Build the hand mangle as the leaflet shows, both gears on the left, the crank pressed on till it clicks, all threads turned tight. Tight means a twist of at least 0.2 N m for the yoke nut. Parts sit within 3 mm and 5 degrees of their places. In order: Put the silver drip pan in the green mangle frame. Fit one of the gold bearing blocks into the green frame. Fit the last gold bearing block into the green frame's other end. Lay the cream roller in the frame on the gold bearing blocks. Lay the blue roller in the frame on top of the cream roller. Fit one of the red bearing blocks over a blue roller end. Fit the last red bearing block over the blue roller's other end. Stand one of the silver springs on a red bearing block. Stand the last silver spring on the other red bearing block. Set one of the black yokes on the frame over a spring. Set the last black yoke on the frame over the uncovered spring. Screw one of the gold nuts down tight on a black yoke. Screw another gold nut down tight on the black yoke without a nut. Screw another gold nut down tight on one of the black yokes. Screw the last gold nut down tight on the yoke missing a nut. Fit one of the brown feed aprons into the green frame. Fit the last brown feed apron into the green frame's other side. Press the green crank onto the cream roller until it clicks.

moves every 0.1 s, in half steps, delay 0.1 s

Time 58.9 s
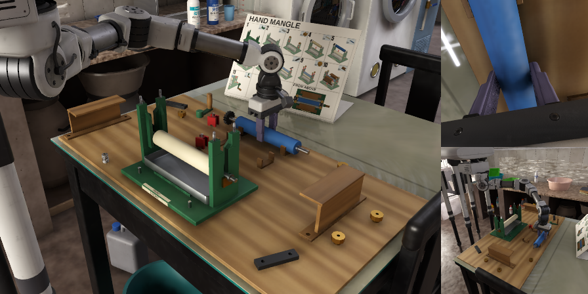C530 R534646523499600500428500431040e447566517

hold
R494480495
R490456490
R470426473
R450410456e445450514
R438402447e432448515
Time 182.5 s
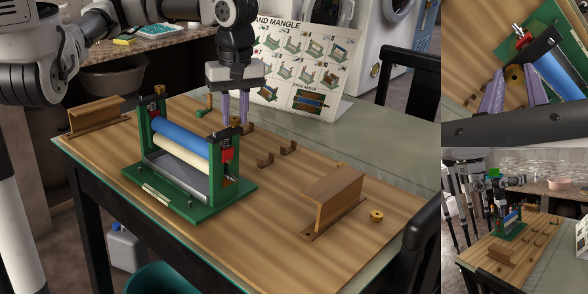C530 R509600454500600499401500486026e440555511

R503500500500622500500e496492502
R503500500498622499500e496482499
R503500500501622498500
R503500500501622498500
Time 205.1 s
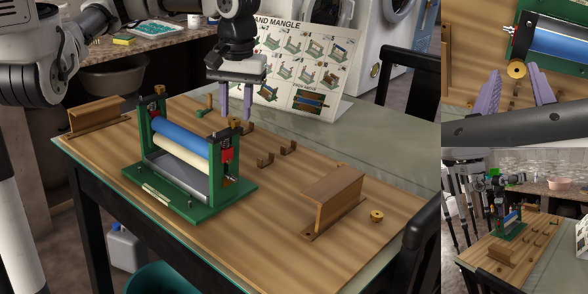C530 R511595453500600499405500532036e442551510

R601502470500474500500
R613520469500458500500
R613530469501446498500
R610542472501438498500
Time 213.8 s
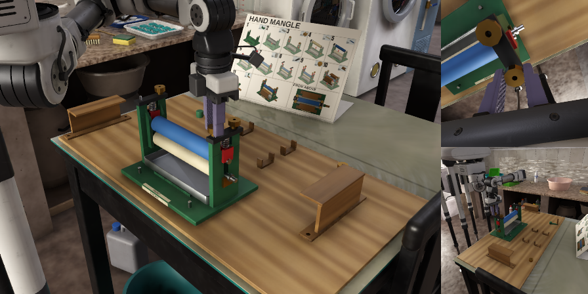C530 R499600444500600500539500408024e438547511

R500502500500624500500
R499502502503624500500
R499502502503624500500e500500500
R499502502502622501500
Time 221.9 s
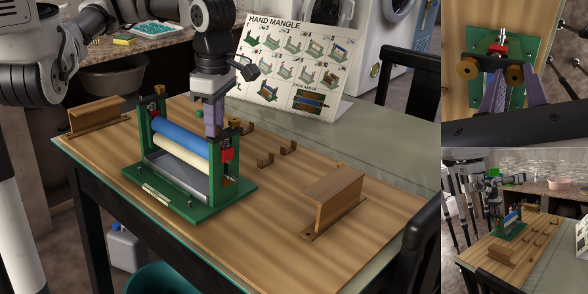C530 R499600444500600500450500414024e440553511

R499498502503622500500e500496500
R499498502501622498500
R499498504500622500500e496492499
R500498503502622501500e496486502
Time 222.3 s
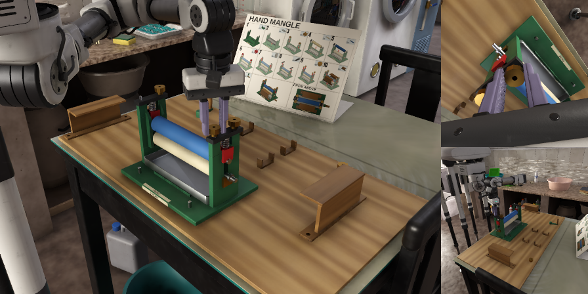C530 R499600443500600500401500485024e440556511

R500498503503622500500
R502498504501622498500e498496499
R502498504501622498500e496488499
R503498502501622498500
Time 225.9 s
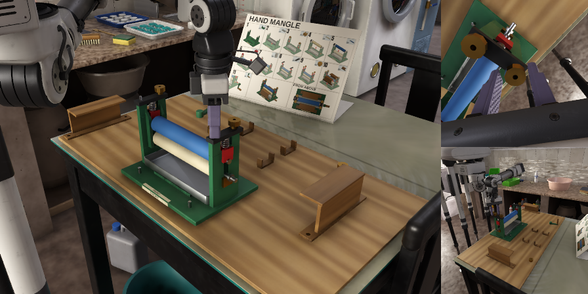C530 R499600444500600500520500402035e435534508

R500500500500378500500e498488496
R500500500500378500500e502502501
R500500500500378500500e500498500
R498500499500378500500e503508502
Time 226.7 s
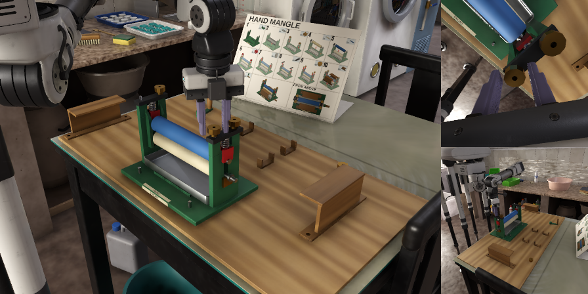C530 R499600444500600500596500528035e435532507

R500500500
hold
hold
hold
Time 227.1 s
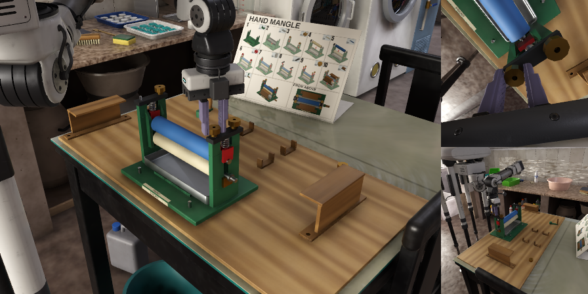C530 R499600444500600500594500534025e435530506

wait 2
R500500500500522500500
R500500500500554500500
R500500500500584500500e506538512
R500500500500606500500
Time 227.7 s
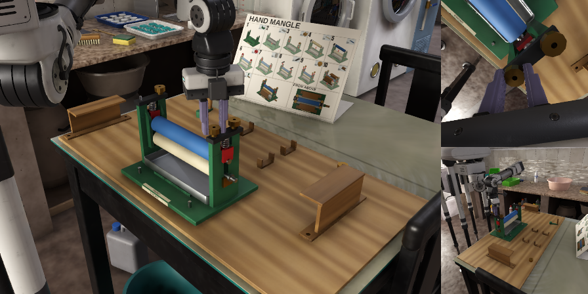C530 R499600444500600500599500517024e435532507

R500500500500618500500
R500500500500622500500
R498500499500622500500e511546508
R498500499500622500500
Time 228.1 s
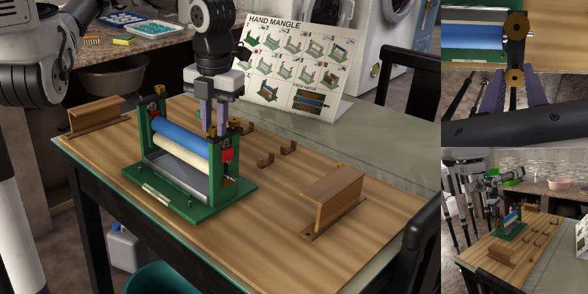C530 R499600444500600500580500439024e437541509

R498500499500622500500
R498500499500622500500
R497500500500622500500e508538503
R497498500500622500500
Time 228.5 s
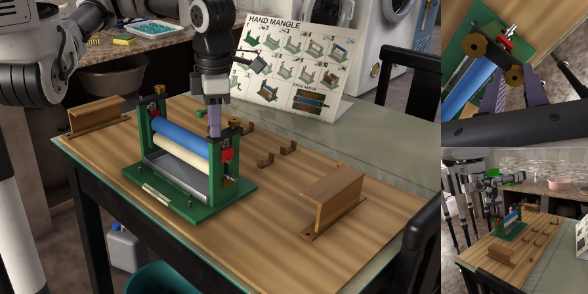C530 R499600444500600500503500400024e439549511

R499498502502622501500
R499500502502622501500e503500500
R499500502500622500500
R499500502501622498500e501506498
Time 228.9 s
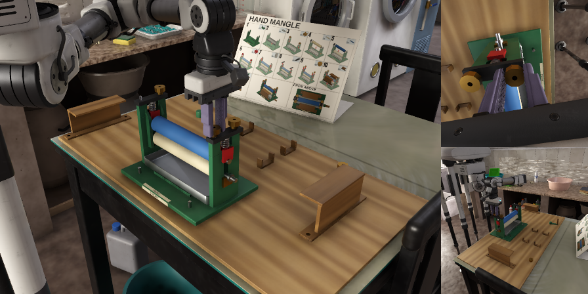C530 R499600444500600500424500435024e440555511

R500500503503622500500e496490502
R500500503503622500500
R500500503503622500500
R500500503500622500500e494490501
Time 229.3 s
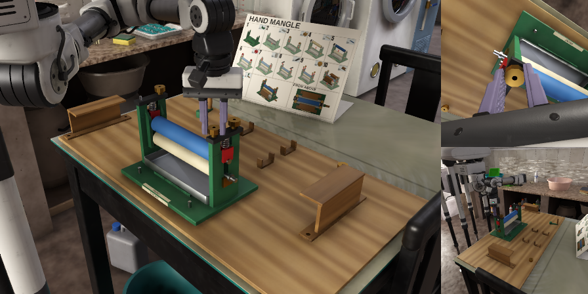C530 R499600444500600500402500518024e440555511

R500500503500622500500
R500500503503622500500e499500502
R503500502501622498500e498490499
R503500502501622498500
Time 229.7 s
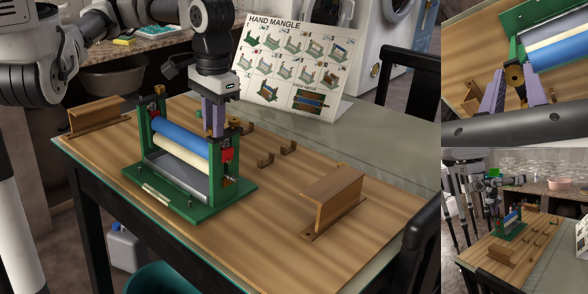C530 R499600444500600500453500588024e440556511

R503500502501612498500
R502500501501596498500
R503498500501564498500
R503498500501528498500
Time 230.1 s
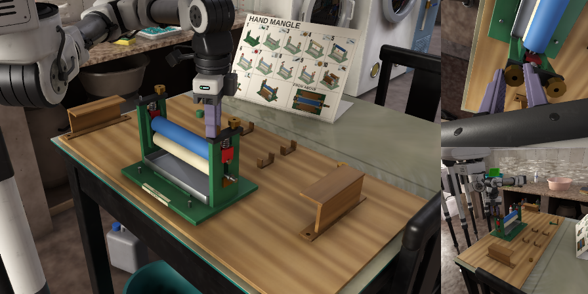C530 R498600444500600500531500595024e440558511

hold
hold
R503498500501500498511
hold
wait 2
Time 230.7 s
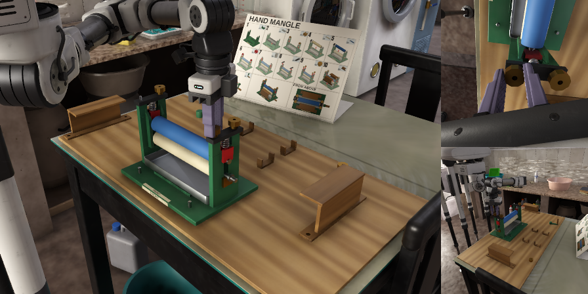C530 R498600444500600500543500590024e441559511

hold
hold
R500502500500492500500
R500502500500464500500
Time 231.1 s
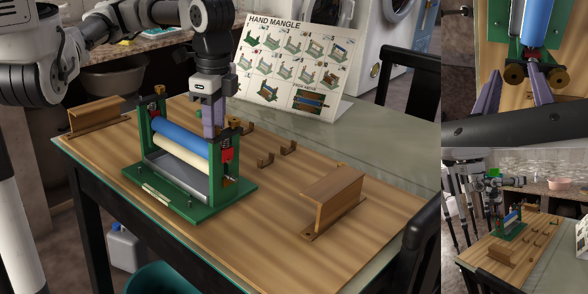C530 R499600444501600500543500590035e441558511

R500500500500430500500
R499500502500402500500
R500500500500386500500
R500500500498380499500
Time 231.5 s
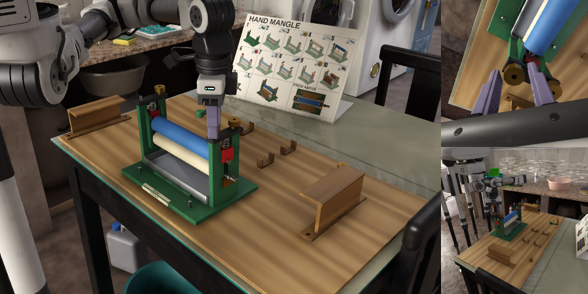C530 R499600444500600501499499600035e440555511

R500500500498378499500
R499500502498378499500
R499500502499378502500
R500500500499378502500
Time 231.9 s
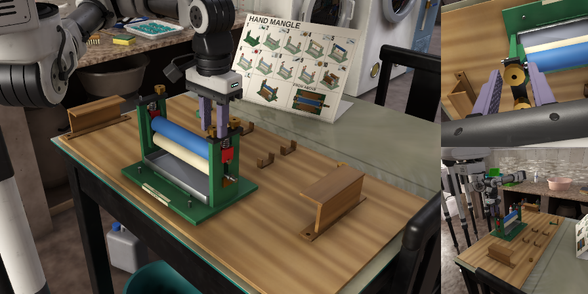C530 R499600444501600500422500563035e438547511

R500500500500378500500
R500500500500378497500
R500500500498378499500
R498500499500378500500
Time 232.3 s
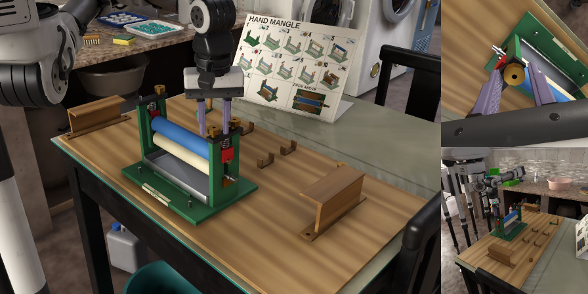C530 R499600444500600500402500479035e436538509

R500500500500378500500e498486496
R500500500500378500500
R500500500498378499500e498506503
R499498502500378500500e497500500
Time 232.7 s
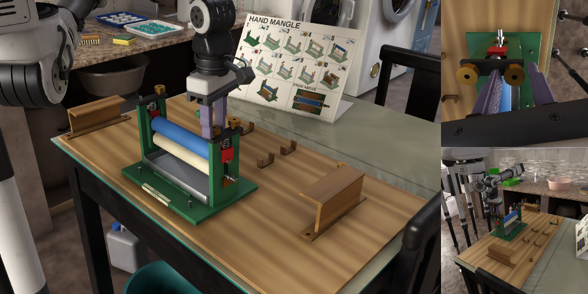C530 R499600444500600500455500411035e435533507

R500500500500378500500e502512504
R500500500500378500500e498496499
R501500498500378500500e502502501
R500500500500378500500e500498500
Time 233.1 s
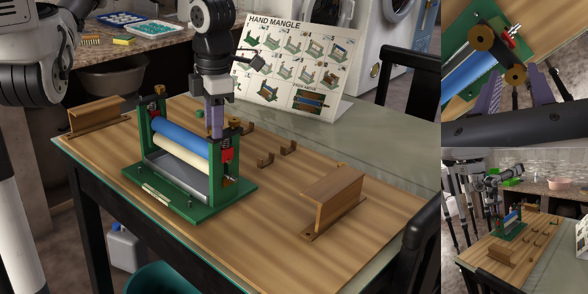C530 R499600444500600500542500409035e435533508

R500500500500378500500e500508503
R499500502500378500500e498500499
R500500500500382500500
R500500500500396500500e496468489
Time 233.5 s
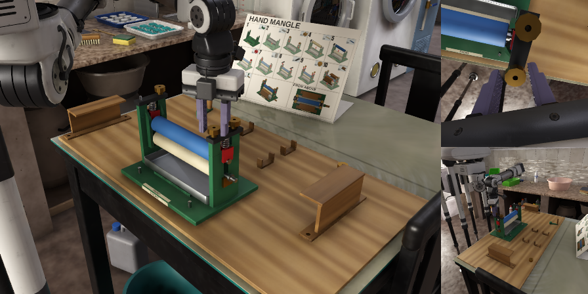C530 R499600444500600500597500475035e435534508

R500500500500418500500
R500500500500454500500
R500500500500484500465
hold
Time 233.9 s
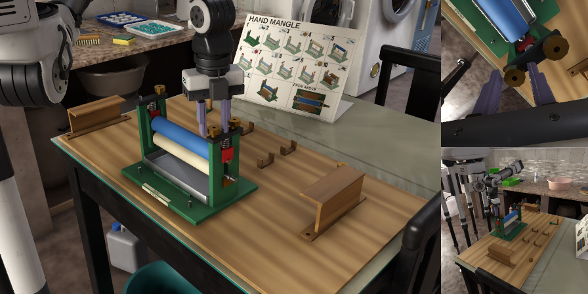C530 R499600444500600500594500533035e434528506

hold
hold
hold
hold
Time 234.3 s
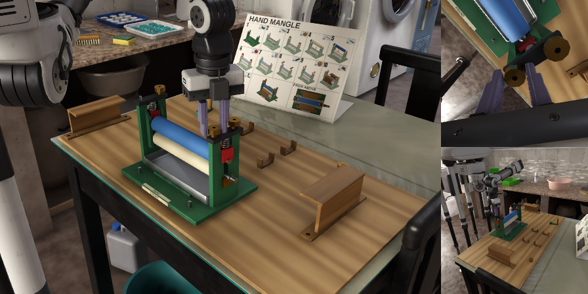C530 R499600444500600500594500534025e434528506

R500500500500508500500
R500500500500536500500
R500500500500568500500
R500500500500598500500
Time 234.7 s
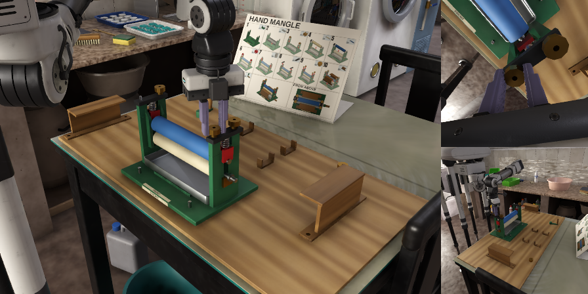C530 R499600444500600500597500524024e434529506

R500500500500614500500e509548514
R500500500500620500500
R498500499500622500500
R498500499500622500500
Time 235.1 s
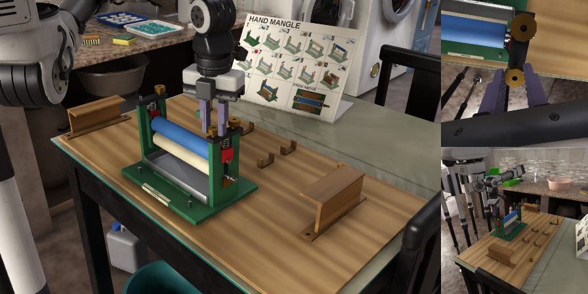C530 R499600444500600500586500449024e436538509

R498500499500622500500e508544509
R498500499500622500500
R497500500500622500500
R497500500500622500500
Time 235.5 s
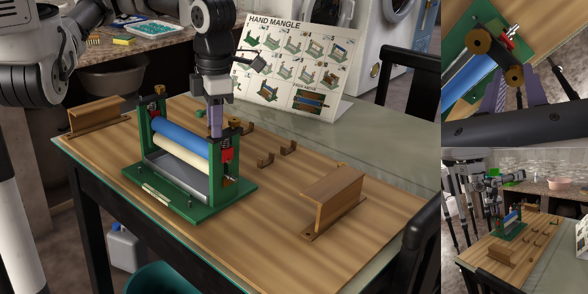C530 R499600444500600500514500401024e438547510

R497498500500622500500
R499498502500622500500e512540501
R499498502500622500500e503522502
R499500502501622498500e498496499
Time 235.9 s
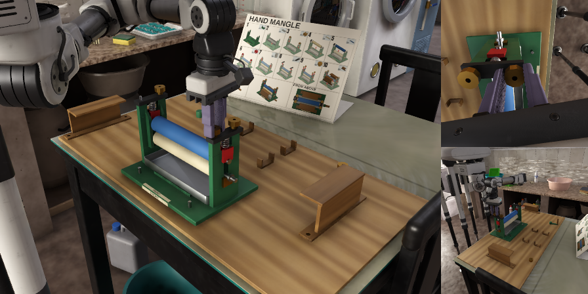C530 R499600444500600500432500427024e440554511

R499498502501622498500
R500500503502622501500e499496502
R500500503502622501500e496488502
R500500503501622498500
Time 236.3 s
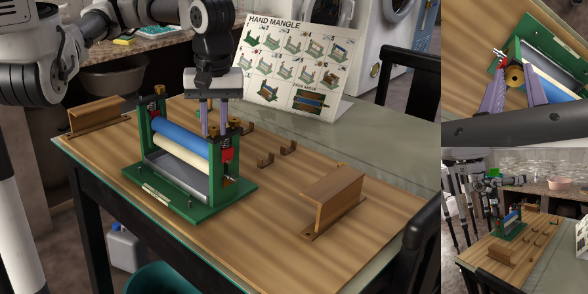C530 R499600443500600500400500507024e440555511

R500500503501622498500e501506498
R502500504501622498500e500492497
R503500502501622498500
R503500502501622498500e504506498
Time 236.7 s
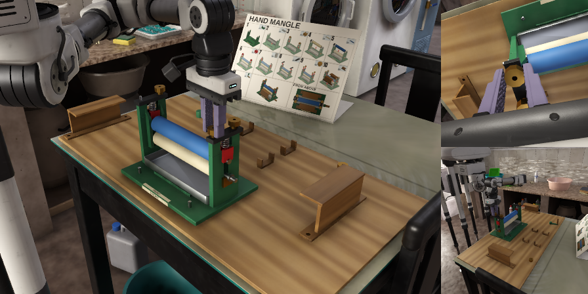C530 R498600444500600500443500582024e440555511

R503500502501618498500e500488497
R503500502501604498500
R503500500501582498500
R503498500501546498500
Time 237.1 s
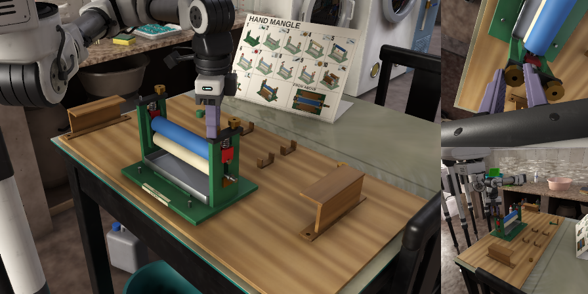C530 R498600444500600500523500597024e440555511

R503498500501516498500
hold
hold
R503498500501498498511
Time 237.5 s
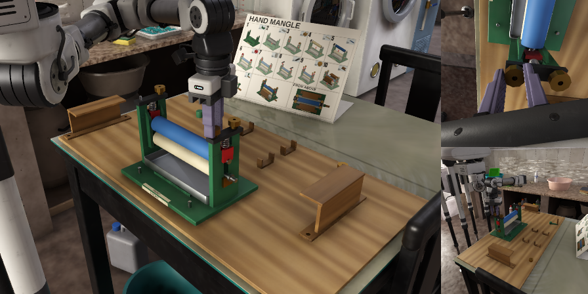C530 R498600444500600500543500590024e440557511

hold
hold
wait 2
R500500500500500500500
R500502500500494500500
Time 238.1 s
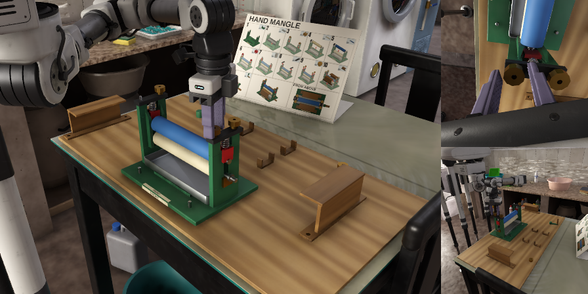C530 R499600444500600500542500591035e440556511

R500502500500466500500
R500500500500436500500
R500500500500410500500
R500500500500394500500
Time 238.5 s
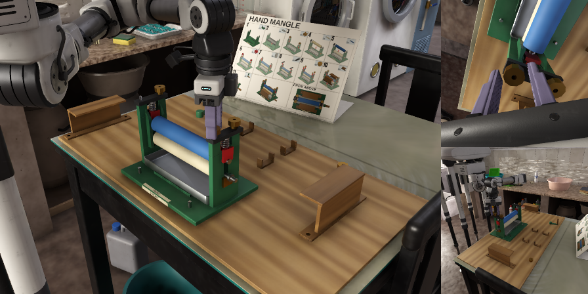C530 R499600444500600500512500599035e440554511

R500500500500386500500
R500500500498386499500
R499500502498386499500
R499500502500386500500
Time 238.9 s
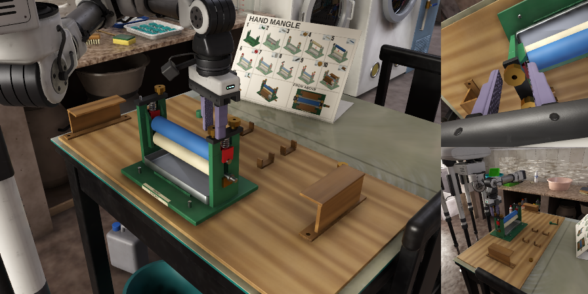C530 R499600444500600500436500577035e438547511

R500500500500386500500e492454491
R500500500498386499500
R500500500498386499500
R500500500500386500500
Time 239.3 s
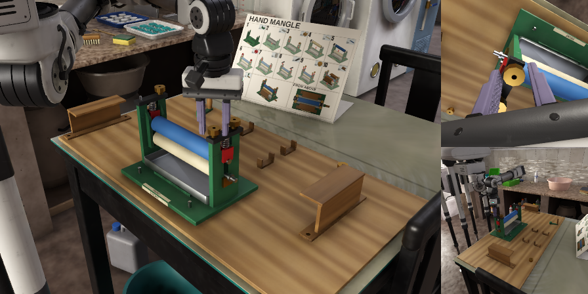C530 R499601444500600500400500504035e436539509

R500498500500386500500e496482495
R500498500500386500500e497498500
R500500500498388499500e497500500
R500500500498388499500e496502502
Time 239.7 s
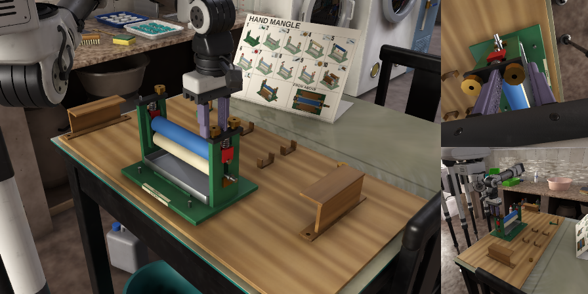C530 R499600444500600500430500428035e435534508

R500500500500386500500e498494499
R500500500500386500500e502506501
R500500500500386500500e501498498
R500502500500386500500e500492497
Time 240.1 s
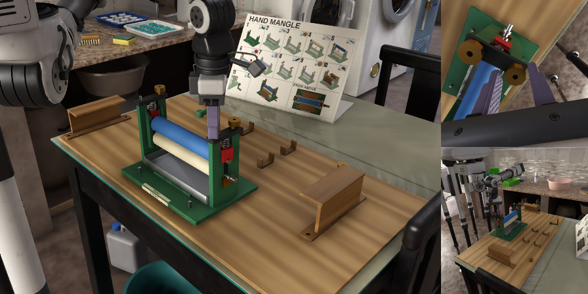C530 R499600444500600500505500400035e435534508

R500500500500386500500e500498500
R500500500500390500500e500500500
R500500500500404500500e502512504
R500500500500424500500e502510504
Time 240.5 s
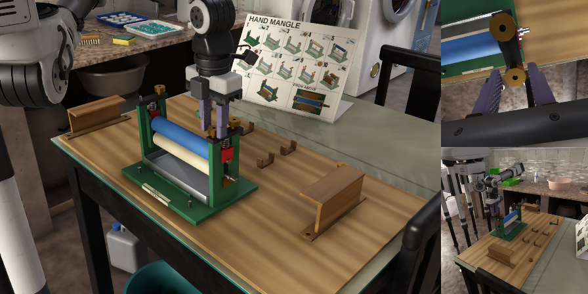C530 R499600444500600500576500435035e435533507

R500500500500458500500
R500500500500486500465
hold
hold
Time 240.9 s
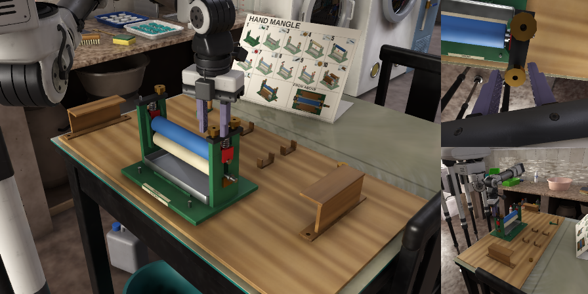C530 R499600444500600500591500458035e435534508

hold
hold
hold
R499500502500506500500
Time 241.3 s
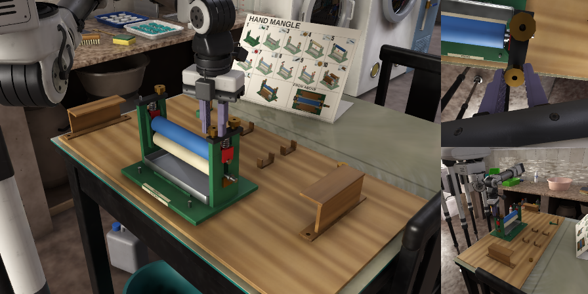C530 R499600444500600500590499457024e435534508

R499500502500532500500
R500500500502562501500
R500500500502590501500
R500500500500606500500
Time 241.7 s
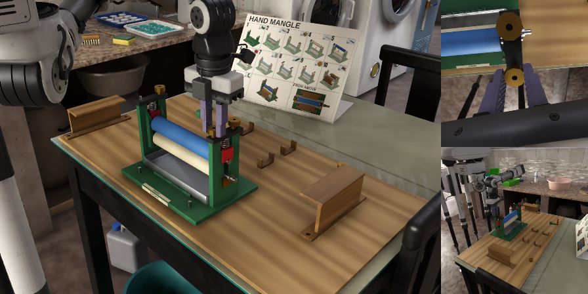C530 R499600444500600500573500432024e436536508

R499500502500610500500e506544509
R499500502500610500500
R499500502500612500500
R500500500500612500500
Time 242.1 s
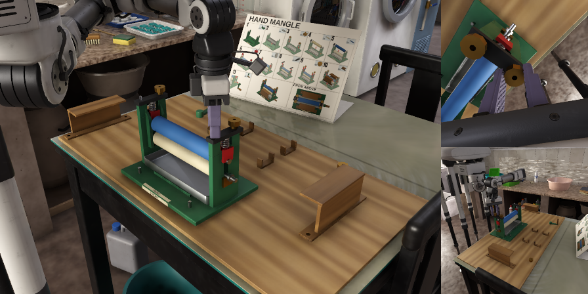C530 R499600444500600500502500400024e437545510

R500500500500612500500
R499500502500612500500e508536503
R499500502501612498500
R499500502501612498500
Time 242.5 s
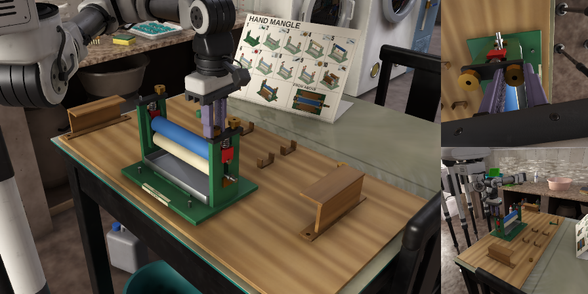C530 R499601444500600500428500431024e439552511

R499500502502612501500e506506499
R499500502502608501500e500492500
R500500503501592498500
R500500503501574498500
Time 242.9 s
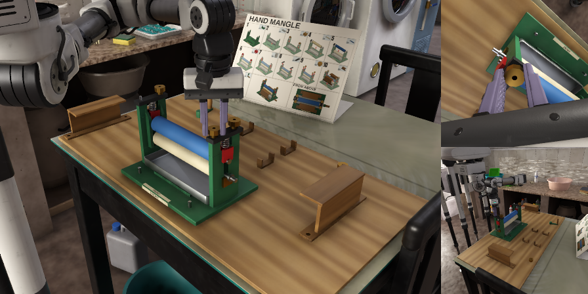C530 R499601444500600500400500502024e440555511

R500500503501556498500
R502498501501542498500
R502498501501538498500
R502500501501538498500e494484501
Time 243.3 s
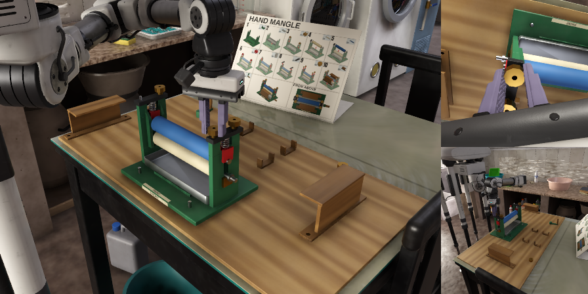C530 R499601444500600499408500540024e440557511

R500500503501538498500e491468498
R500500503501538498500
R502500501500538500500
R502498501500538500500
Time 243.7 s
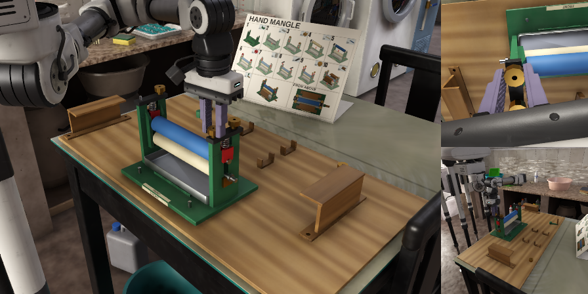C530 R499601444500600500423500564024e440554511

R502498501501538498500
R502498501501536498500
R502498501500528500500
R502498501500520500500
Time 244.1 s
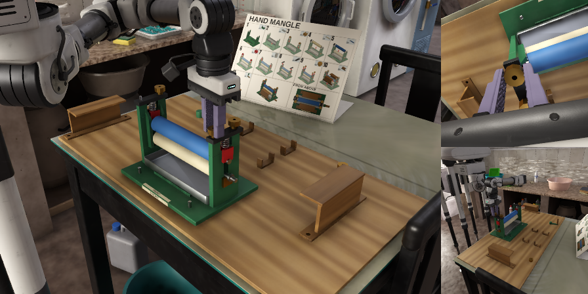C530 R499601444500600500441500581024e440556511

R500500500500494500500
hold
hold
hold
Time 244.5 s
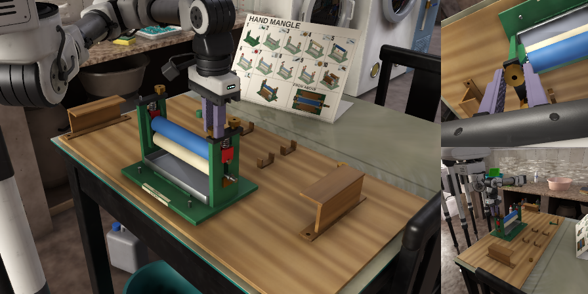C530 R499601444500600500442500581024e440556511

hold
R500500500500496500512
hold
hold
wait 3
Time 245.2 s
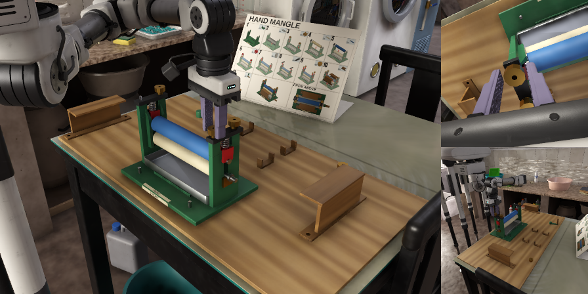C530 R499601444500600500441500580036e440556511

hold
hold
R500482500
R502460501500496500508
R514436508500468500500e493420490
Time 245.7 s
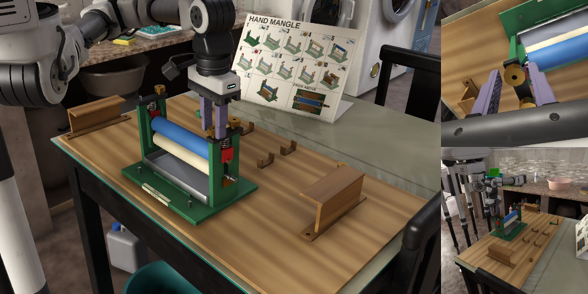C530 R499599444500600500440500580036e440555511

R531424515500438500500e492398484
R552436524500416500500
R567462530500406500500
R574492535500402500500e529474484
